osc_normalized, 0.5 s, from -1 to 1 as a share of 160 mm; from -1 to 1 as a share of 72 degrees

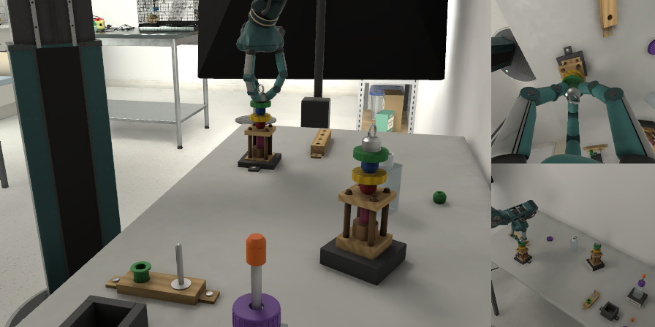R 402 347 162, 0 0 -100, 100 2 0, 19, tips 0 -18 152, 16 9 152, -16 9 152. Base. Camera 1336 -190 372, -83 44 -33, 47 88 -1

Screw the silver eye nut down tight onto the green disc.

[-0.004, -0.002, -0.013, -0.005, -0.001, -0.755, 0.94, 0.000, -0.006, 0.002, 0.008, 0.004, 0.002, -0.003, 0.004, 0.003, 0.000, 0.000, 0.000]
